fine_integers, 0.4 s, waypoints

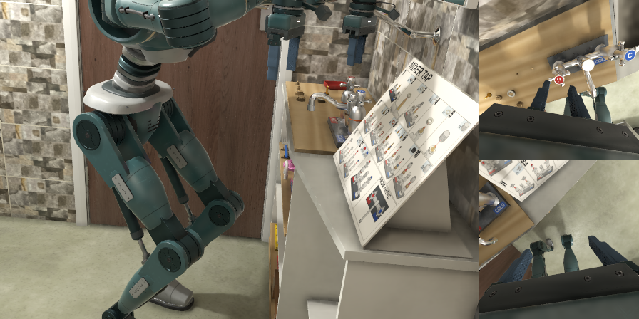R 397 -125 969, 0 0 -100, 0 -100 0, 110. L 483 234 947, 0 0 -100, -21 -98 0, 36. Base. Camera 751 -1168 1204, -36 85 -38, 91 41 7
39731,-12540,96856,31414,-6,4,11000,48292,23378,94694,31218,-3388,81,3565,0,0,0

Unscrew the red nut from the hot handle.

39730,-12545,96862,31415,-7,2,11000,48246,23368,89890,31203,-3524,81,3565,2,-4,0
